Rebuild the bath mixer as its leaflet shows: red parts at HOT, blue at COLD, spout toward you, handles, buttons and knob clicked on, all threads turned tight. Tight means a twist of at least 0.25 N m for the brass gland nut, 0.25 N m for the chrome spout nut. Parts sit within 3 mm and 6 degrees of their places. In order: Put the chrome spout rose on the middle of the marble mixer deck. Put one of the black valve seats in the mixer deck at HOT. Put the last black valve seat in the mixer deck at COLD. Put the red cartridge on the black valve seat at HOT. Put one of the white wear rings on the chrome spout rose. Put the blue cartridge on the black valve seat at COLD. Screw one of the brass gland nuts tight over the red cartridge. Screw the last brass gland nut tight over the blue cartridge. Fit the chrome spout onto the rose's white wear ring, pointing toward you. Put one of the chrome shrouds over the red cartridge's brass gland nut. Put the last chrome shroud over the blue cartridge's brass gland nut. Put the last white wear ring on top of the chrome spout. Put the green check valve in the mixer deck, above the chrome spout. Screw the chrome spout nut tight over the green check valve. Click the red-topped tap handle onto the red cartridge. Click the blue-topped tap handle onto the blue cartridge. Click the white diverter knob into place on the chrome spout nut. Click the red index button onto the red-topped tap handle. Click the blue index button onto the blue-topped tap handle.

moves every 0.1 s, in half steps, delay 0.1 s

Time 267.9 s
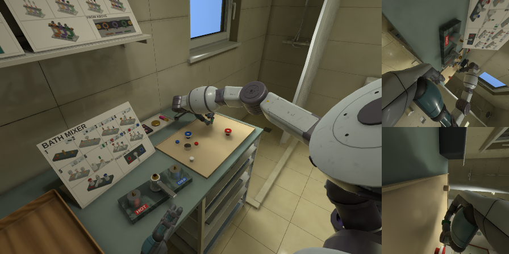C533 R533664510574556463544500590000t524542633i527571636m509555585e570593445 L485631335551447568502422437119t521514652i530370654m506370654e522705211

hold
hold
hold
hold
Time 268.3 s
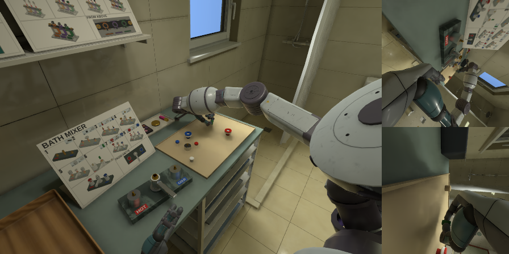C533 R533665510574556464544500590000t524542633i527571636m509555585e570593446 L485631335551447568502422437119t521514652i530370654m506370654e522705211

hold
R503506501503500494500
R504512500510500488500e479510491
R504518498512500484500e471510484
R502516499511500487500e474510485
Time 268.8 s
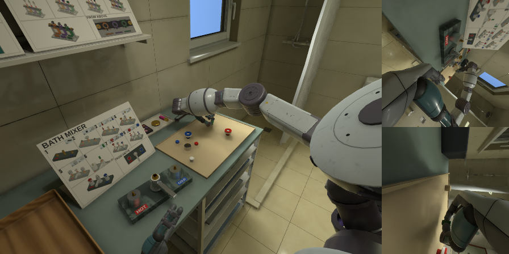C533 R534666510577554466544494590000t524542633i527571636m509555585e567595444 L485631335551447568502422437119t521514652i530370654m506370654e522705211

R502508499507500492500
hold
hold
hold
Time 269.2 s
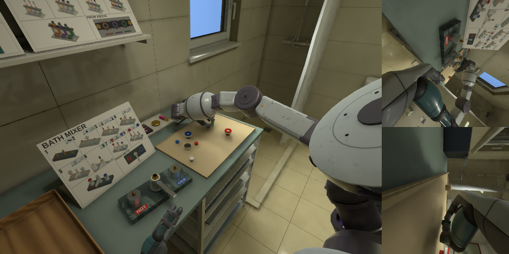C533 R535667510580551468544488589000t524542633i527571636m509555585e565596443 L485631335551447568502422437119t521514652i530370654m506370654e522705211

hold
Rt501501500i500499500
Rt500501500i500499500
Rt500499500i500501500
hold
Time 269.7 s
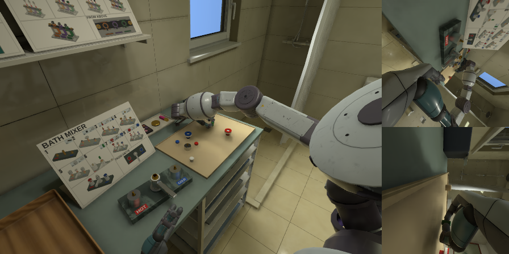C533 R535667510580551468543488589001t524541633i527571636m509555585e565596443 L485631335551447568502422437119t521514652i530370654m506370654e522705211

Rt500498500i500502500
Ri500502500
Rt500495500i499505500
Rt500495500i499508500m500500504
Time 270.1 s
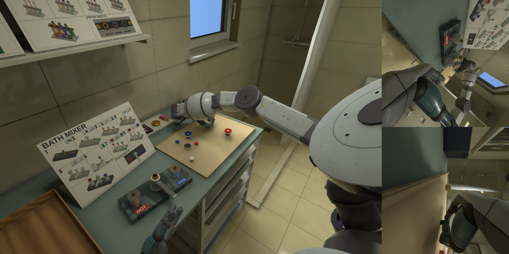C533 R535667510580551468543488589005t524539633i527574636m509555585e565596443 L485631335551447568502422437119t521514652i530370654m506370654e522705211

Rt500496500m500500505
Rt500499500m500500506
Ri500501499
Rm500500502
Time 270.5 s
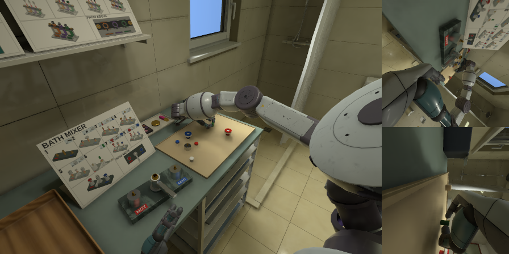C533 R535667510580551468543488589011t524536633i526580635m509554592e565596443 L485631335551447568502422437119t521514652i530370654m506370654e522705211

Rm500500501
hold
Rm500500501
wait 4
R500498500
R500496500
R500486500
R500478500e502480499
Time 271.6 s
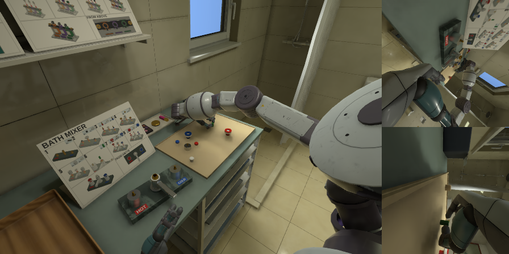C533 R535667510580551468543488589011t524536633i526580635m509554593e565595443 L485631335551447568502422437119t521514652i530370654m506370654e522705211

R500478500501496502500e505470502
R500482500500490504500
R502486499502474512500
R504488495504458520500
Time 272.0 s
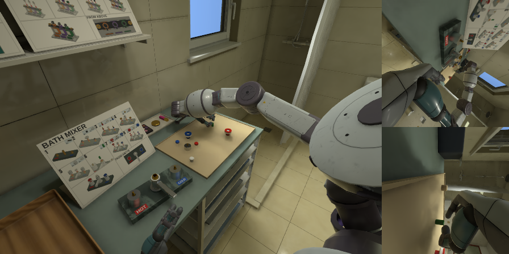C533 R534663510580553472539489591011t524536633i526580635m509554593e569587445 L485631335551447568502422437119t521514652i530370654m506370654e522705211

R507486492503448528500e620420542
R508488489499442532500e653446548
R509490491497440536500e669474548
R511490494494438535500e672498542
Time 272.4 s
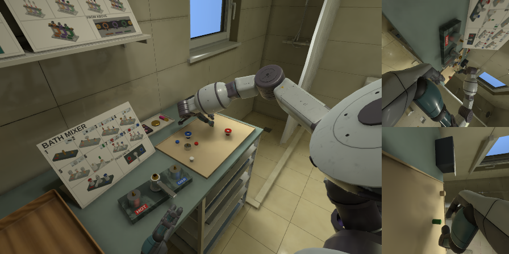C533 R535661510573568503504491600011t524536633i526580635m509554593e597575453 L485631335551447568502422437119t521514652i530370654m506370654e522705211

R511488499490438532500e672502528
R512490498487438532500
R512490498483438532500e666526509
R513490500479438529500e668544501
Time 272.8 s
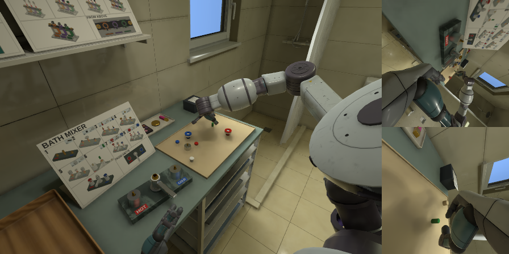C533 R536660510550583526462494592011t524536633i526580635m509554593e630577457 L485631335551447568502422437119t521514652i530370654m506370654e522705211

R516492505476438527500e652544491
R515494508475436525500e635548485
R513494507473436521500e613552482
R515494508472438520500e590540481
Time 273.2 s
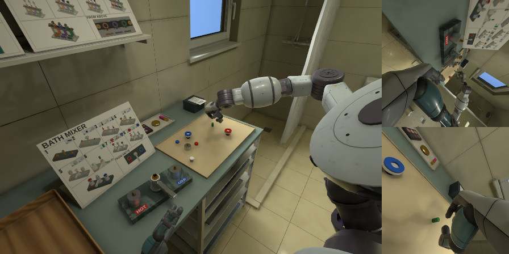C533 R537658510523593528427497568011t524536633i526580635m509554593e657586454 L485631335551447568502422437119t521514652i530370654m506370654e522705211

R515494510470442516500e559522484
R511496512471446513500e528510492
R508498511472450511500e504512500
R505496513470450507500e486514508
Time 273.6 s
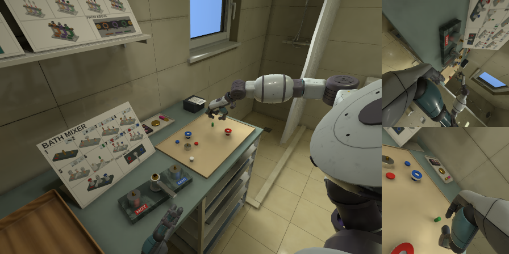C533 R539658511505599515406500534011t524536633i526580635m509554593e664589452 L485631335551447568502422437119t521514652i530370654m506370654e522705211

R506496511471450504500
R501498506481466503500
hold
R501500502
